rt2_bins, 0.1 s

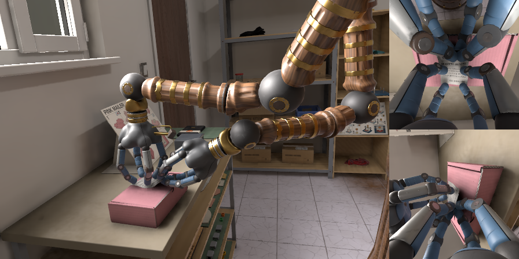R 617 4 92, 88 4 -47, -36 69 -63, 0, tips 0 -9 178, 16 1 177, 1 10 179, -12 1 179. L 691 -5 86, 2 0 -100, -65 76 -2, 47, tips 0 34 179, 34 0 179, 0 -33 179, -33 0 179. Base. Camera 266 786 454, 29 -92 -25, -96 -28 -8

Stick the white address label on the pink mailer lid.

0 128 128 128 128 128 128 255 128 128 128 128 128 128 128 128 128 128 128 128 128 128 125 128 128 128 193 128 128 128 128 128 128 128 128 128 128 128 128 128 128 128
